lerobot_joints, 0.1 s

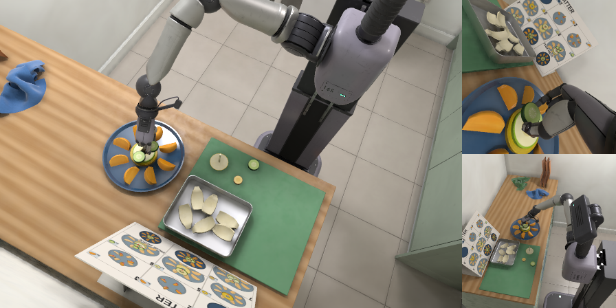R joints 147 65 -12 86 -6 -21 -72, 469 -444 83, 2 1 -100, 96 29 2, 23, tips 12 13 104, 12 60 105, 6 37 54, -8 36 48. Torso joints 828. Base. Camera 801 -94 1016, -42 -11 -90, -44 89 10
{"j1.pos": 146.9, "j2.pos": 64.9, "j3.pos": -11.5, "j4.pos": 86.3, "j5.pos": -6.4, "j6.pos": -21.4, "j7.pos": -71.8, "grip.pos": 28, "thumb_x.pos": 12.1, "thumb_y.pos": 13.3, "thumb_z.pos": 104.4, "index_x.pos": 12.3, "index_y.pos": 59.6, "index_z.pos": 104.9, "middle_x.pos": 5.5, "middle_y.pos": 37.3, "middle_z.pos": 53.6, "ring_x.pos": -8.4, "ring_y.pos": 35.9, "ring_z.pos": 47.8, "t1.pos": 827.7, "forward.pos": 0.0, "left.pos": 0.0, "turn_left.pos": 0.0}

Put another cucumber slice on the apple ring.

{"j1.pos": 138.7, "j2.pos": 68.3, "j3.pos": -4.6, "j4.pos": 82.4, "j5.pos": -7.0, "j6.pos": -21.3, "j7.pos": -74.3, "grip.pos": 10, "thumb_x.pos": 12.5, "thumb_y.pos": 22.4, "thumb_z.pos": 103.3, "index_x.pos": 13.4, "index_y.pos": 51.5, "index_z.pos": 103.2, "middle_x.pos": 5.5, "middle_y.pos": 37.3, "middle_z.pos": 53.5, "ring_x.pos": -8.4, "ring_y.pos": 35.9, "ring_z.pos": 47.7, "t1.pos": 827.8, "forward.pos": 0.0, "left.pos": -0.1, "turn_left.pos": 0.0}
